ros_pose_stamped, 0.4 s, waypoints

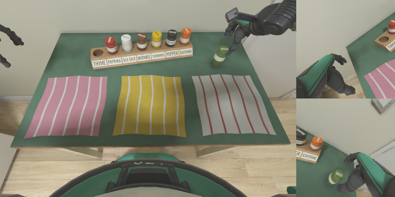R 560 -315 125, 14 -2 -99, 97 -17 14, 78, tips 14 1 124, 24 93 126, 6 94 126, -10 40 66, -21 39 60. L 470 456 158, 1 0 -100, -100 -8 -1, 84, tips 15 3 124, 23 -96 126, 7 -96 125, -10 -40 66, -21 -39 60. Base. Head 0 55. Camera 121 0 482, 47 0 -88, 0 -100 0
right_pose: {position: {x: 0.5603, y: -0.3153, z: 0.1254}, orientation: {x: 0.765, y: 0.640, z: 0.046, w: 0.054}}
right_gripper: {position: 0.0777}
right_thumb: {thumb_x: 0.0145, thumb_y: 0.0008, thumb_z: 0.1245}
right_index: {index_x: 0.0239, index_y: 0.0932, index_z: 0.1256}
right_middle: {middle_x: 0.0060, middle_y: 0.0937, middle_z: 0.1257}
right_ring: {ring_x: -0.0098, ring_y: 0.0404, ring_z: 0.0661}
right_little: {little_x: -0.0214, little_y: 0.0390, little_z: 0.0596}
left_pose: {position: {x: 0.4703, y: 0.4556, z: 0.1580}, orientation: {x: -0.735, y: 0.678, z: -0.003, w: 0.005}}
left_gripper: {position: 0.0837}
left_thumb: {thumb_x: 0.0147, thumb_y: 0.0025, thumb_z: 0.1245}
left_index: {index_x: 0.0233, index_y: -0.0962, index_z: 0.1257}
left_middle: {middle_x: 0.0066, middle_y: -0.0962, middle_z: 0.1252}
left_ring: {ring_x: -0.0098, ring_y: -0.0405, ring_z: 0.0662}
left_little: {little_x: -0.0210, little_y: -0.0388, little_z: 0.0597}
base: {forward: 0.0000, left: 0.0000, turn_left: 0.000}
head: {pan: 0.000, tilt: 0.961}

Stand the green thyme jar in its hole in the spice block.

right_pose: {position: {x: 0.5620, y: -0.3151, z: 0.0614}, orientation: {x: 0.765, y: 0.641, z: 0.043, w: 0.051}}
right_gripper: {position: 0.0778}
right_thumb: {thumb_x: 0.0145, thumb_y: 0.0007, thumb_z: 0.1245}
right_index: {index_x: 0.0238, index_y: 0.0934, index_z: 0.1256}
right_middle: {middle_x: 0.0060, middle_y: 0.0939, middle_z: 0.1257}
right_ring: {ring_x: -0.0098, ring_y: 0.0404, ring_z: 0.0662}
right_little: {little_x: -0.0213, little_y: 0.0392, little_z: 0.0588}
left_pose: {position: {x: 0.4703, y: 0.4556, z: 0.1579}, orientation: {x: -0.735, y: 0.678, z: -0.003, w: 0.005}}
left_thumb: {thumb_x: 0.0148, thumb_y: 0.0025, thumb_z: 0.1245}
left_middle: {middle_x: 0.0066, middle_y: -0.0964, middle_z: 0.1252}
left_ring: {ring_x: -0.0098, ring_y: -0.0405, ring_z: 0.0663}
left_little: {little_x: -0.0212, little_y: -0.0393, little_z: 0.0594}
base: {forward: 0.0002, left: 0.0000, turn_left: 0.000}
